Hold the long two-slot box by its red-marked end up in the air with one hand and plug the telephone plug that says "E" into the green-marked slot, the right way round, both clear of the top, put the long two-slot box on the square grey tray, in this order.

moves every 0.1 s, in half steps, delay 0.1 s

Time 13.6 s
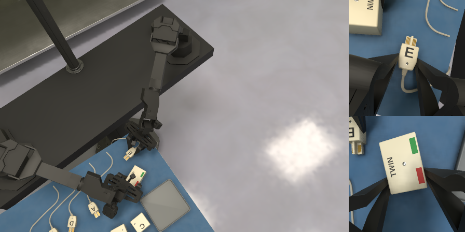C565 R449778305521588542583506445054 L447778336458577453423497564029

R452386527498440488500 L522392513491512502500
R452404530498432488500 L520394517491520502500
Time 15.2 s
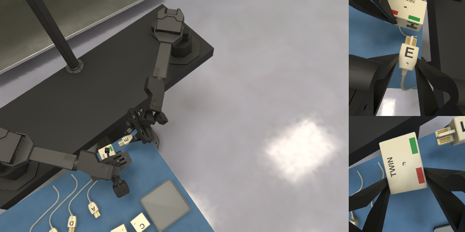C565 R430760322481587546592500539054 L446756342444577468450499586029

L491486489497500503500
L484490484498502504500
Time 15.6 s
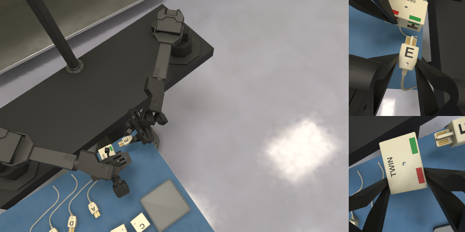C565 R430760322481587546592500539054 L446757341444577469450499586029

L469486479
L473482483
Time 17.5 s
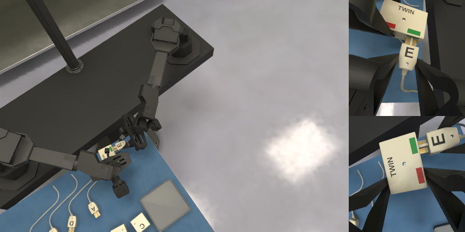C565 R430760322481587545592500539054 L439758336442576470451497587029

R525470521498504486500 L438472500494506505500
R530470530498504486500 L423470507
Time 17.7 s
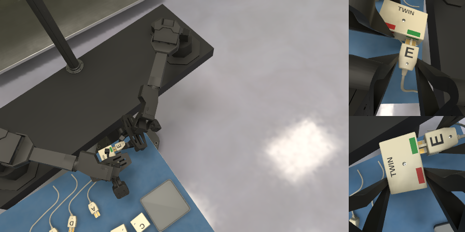C565 R430760321482587545592499539054 L439758335442576470450496587029

R531468537500506484500 L409468513492510506500
R535466541500508484500 L396464522489512509500
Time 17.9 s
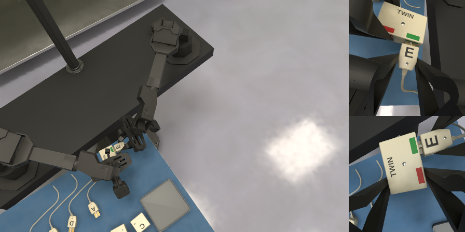C565 R431760321483588544592499538054 L438758335443576470450497587029

R540466550502510483500 L381462529489514512500
R539464556 L370458535492516509500
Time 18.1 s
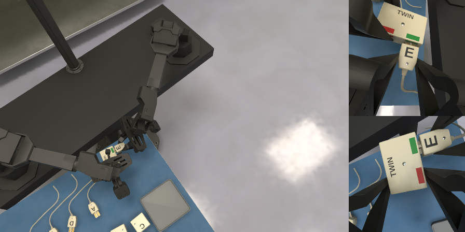C565 R432760320485588544592497538054 L438758334443576468450499587029

R537462560503510485500 L365456545496516508500
L365458545495518512500
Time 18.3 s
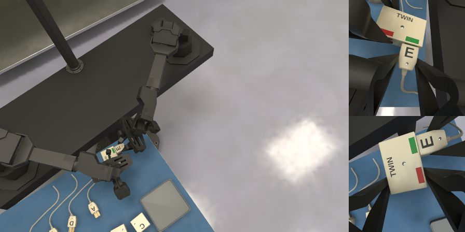C565 R433760320486589544593496537054 L438758333444576468450499586029

L368460545493518516500
R521460553504506492500 L386462538493516516500
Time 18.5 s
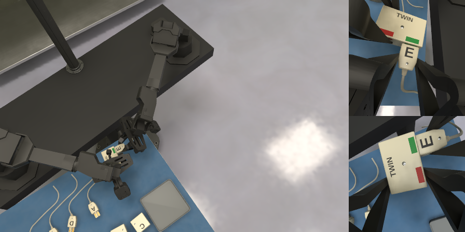C565 R433760320487589544593496537054 L439758333444577468450499586029

R512462545503502495500 L411464530496512511500
R502462540504500499500 L432468525498510507500
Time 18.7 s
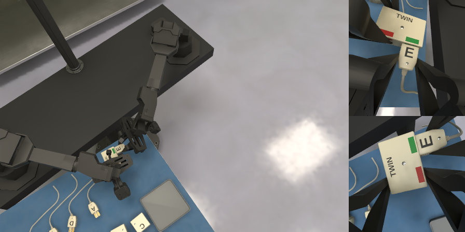C565 R433760320486589544593496537054 L438758333443576468449499586029

R494462531504498502500 L456472519499508506500
R488464520504496502500 L481476508500506503500
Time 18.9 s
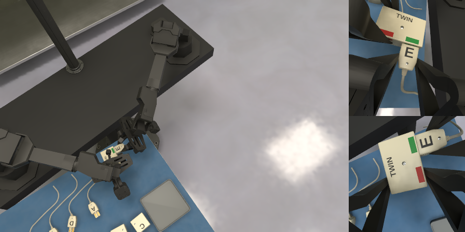C565 R432760320485589544593497538054 L438758334443576468449498586029

R486466509504494502500 L504480499498502501500
R495468507503494497500 L505482496497502500500
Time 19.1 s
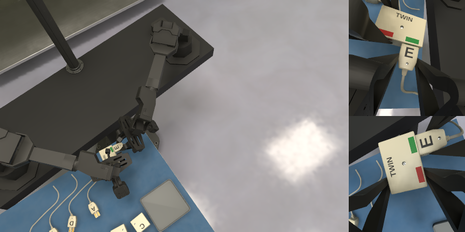C565 R430760321482587545593500538054 L436758335442576470450496587029

R504470507501496494500 L499482496494502499500
L501484494
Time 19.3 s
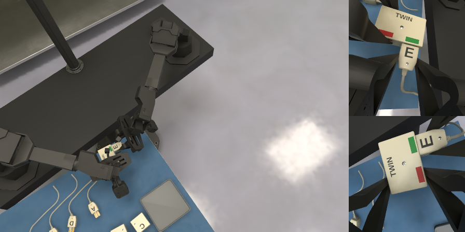C565 R430759322480587545592501538054 L436757335441575470451496587029

R508472506499498490500
hold
hold
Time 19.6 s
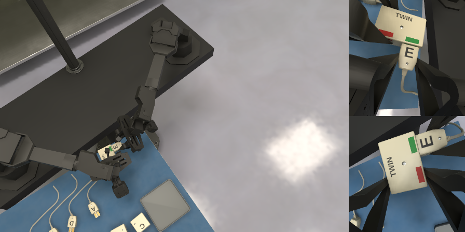C565 R430759321481587545592501538054 L436757335442575470451496587029

R508472506 L499484496494502499510
L499484496
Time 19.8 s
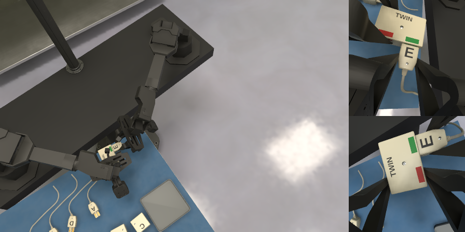C565 R430759322481587545592500539054 L436757335442576470451497587039

L499484496496500501500
hold
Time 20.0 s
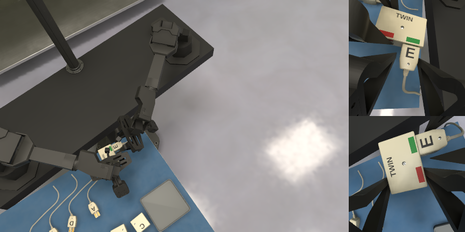C565 R430759322481587545592500539054 L436757335442576470451497587039

hold
L516462507494500502500
L535440520
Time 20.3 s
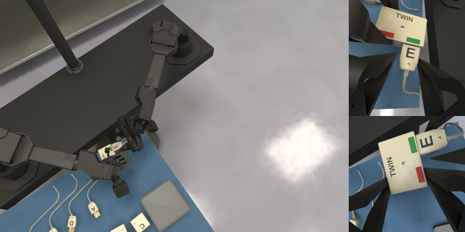C565 R430759322481587545592500539054 L436757335442576470451497587039

L558418545493498504500
R508472501 L575398565
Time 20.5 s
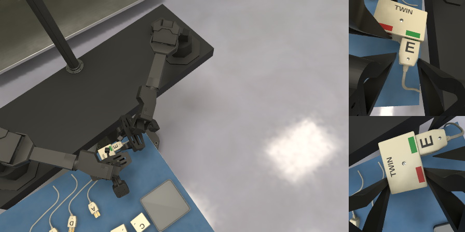C565 R430759322481587545592500539054 L440757338442576472452496588039

R524472488500502487500 L579402585
R544470468499504483500 L576416598490498503500
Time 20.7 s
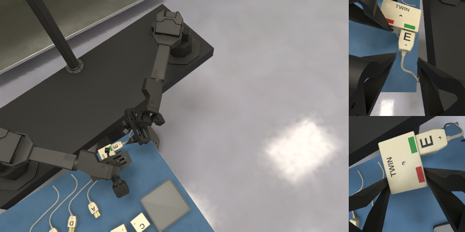C565 R431759322481587545592500539054 L446751344442576471452497587039

R572476443496510477500 L570428606
R591486419495514475500 L566436607491498502527
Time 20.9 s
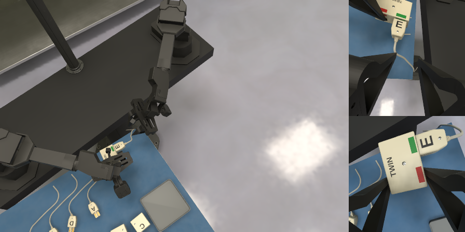C565 R435757319486588545593495538054 L452747353442575470452498588039

R600490408492524475500 L559446599
R602490407491534476500 L550454588494498502500
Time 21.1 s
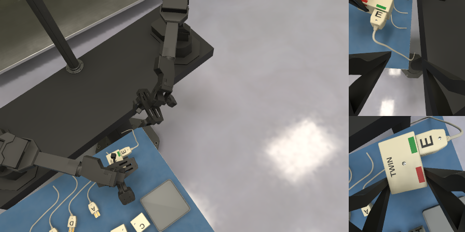C565 R441758314492589544593492535054 L456745359442575470452498587066

R596490415490550482500 L539464572
R586492425491562486500 L526470553
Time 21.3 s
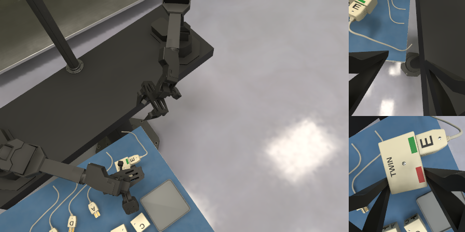C565 R450759305503591542597488521054 L461743367442575469451498587066

R574494436495570494500 L515474534
R565496443497574497500
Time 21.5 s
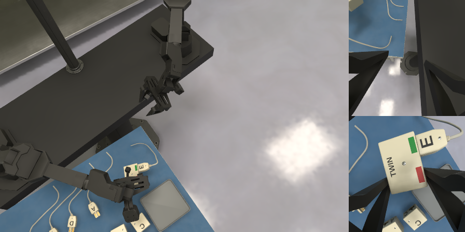C565 R455759301509591540599487507054 L462743370442575469451498587066

R558498451502578499500
R554498455504580499500
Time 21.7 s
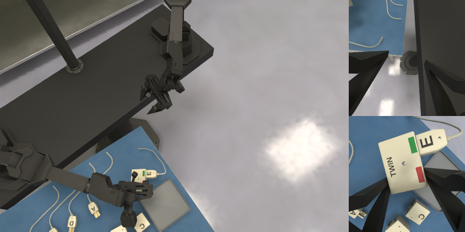C565 R460761296518592536597489480054 L463743371442575469451498587066

R549496459508580501500
R545498460510580502500
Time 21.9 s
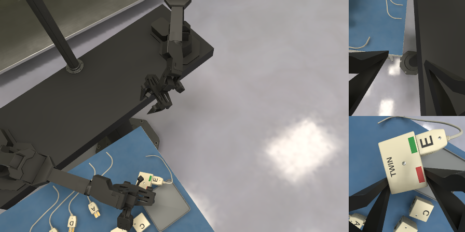C565 R463762294522591534592491463054 L463743371442575469451498587066

R542502460513580503500
R539506459513580503500
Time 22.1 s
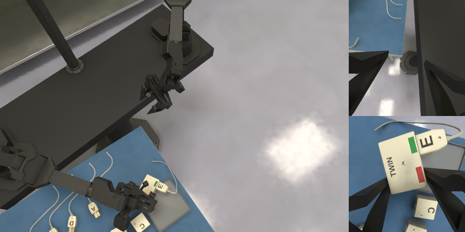C565 R467764290528591531578497437054 L463743371442575469451498587066

R536508462514574501500
R533510467513564500500
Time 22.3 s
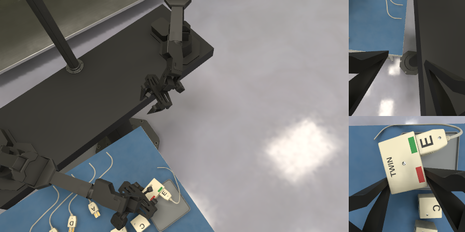C565 R469766288532590528566500425054 L463743371442575469451498587066

R527512473510548499500
R520514481507532499500
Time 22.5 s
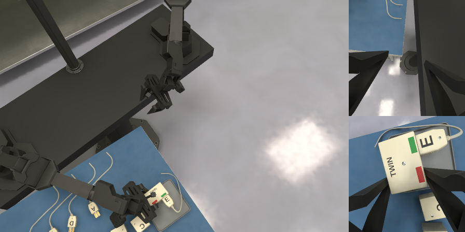C565 R471768285536590525548505413054 L463743371442575469451498587066

R514508486504518499500
hold
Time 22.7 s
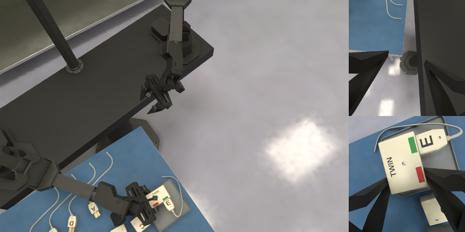C565 R472772285536590525543508410054 L463743371442575469451498587066

R511480491498504494500
R509476492
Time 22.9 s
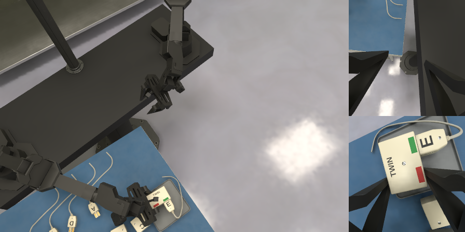C565 R472772285536590525542509410054 L463743371442575469451498587066

hold
R509478492
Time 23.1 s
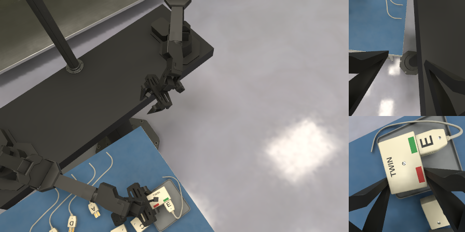C565 R472772284536590525542508409054 L463743371442575469451498587066

R514484488496502493500
R519494482495502491500
R519504482
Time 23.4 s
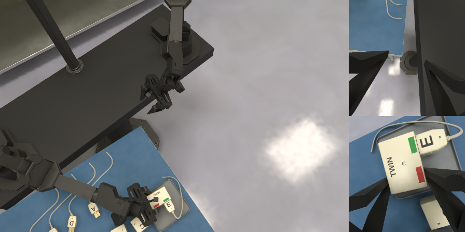C565 R473773284537590524541508409054 L463743371442575469451498587066

R516508484
R511508488
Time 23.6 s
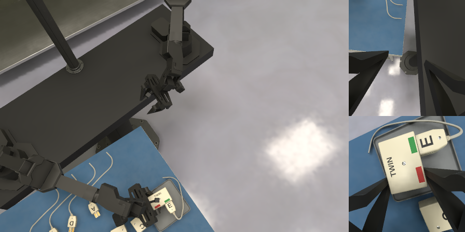C565 R473774284537590524541507409054 L463743371442575469451498587066

R509506492499500493500
R506506495
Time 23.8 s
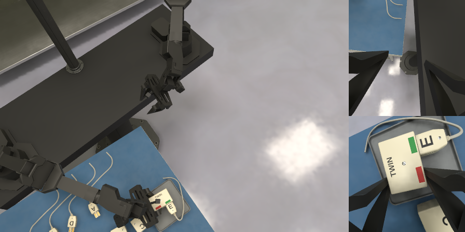C565 R474776283538589523541506409054 L463743371442575469451498587066

R505502496500500497511
hold
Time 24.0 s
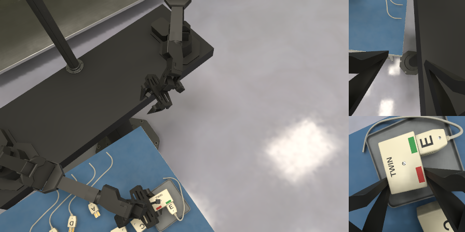C565 R475778283539589523542506409054 L463743371442575469451498587066

R502492496
R503486495499500496500
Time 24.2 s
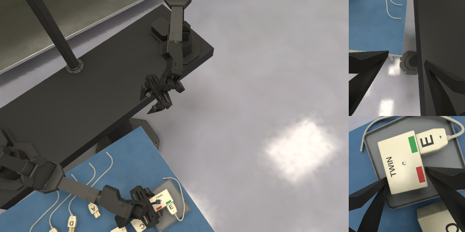C565 R474779283538589524542506409065 L463743371442575469451498587066

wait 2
R499452496498500494500
R493418495496500493500
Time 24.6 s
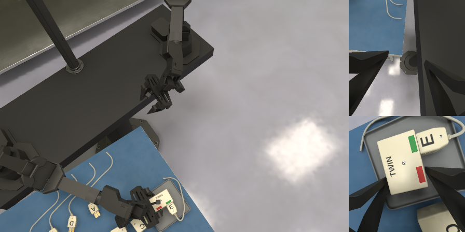C565 R474779283538589524542506409065 L463743371442575469451498587066

R481388493
R468360490
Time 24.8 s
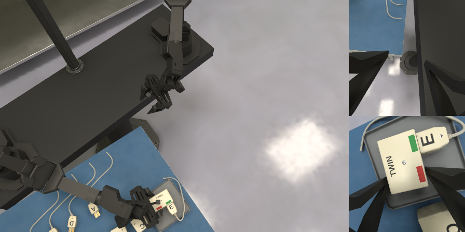C565 R474779283538589524542507409065 L463743371442575469451498587066

R451350491
R433356498497502490500
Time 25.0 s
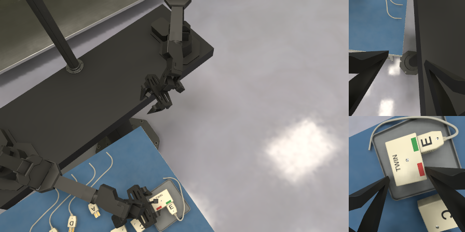C565 R472772283538589524542507410065 L463743371442575469451498587066

R424374506
R425396513
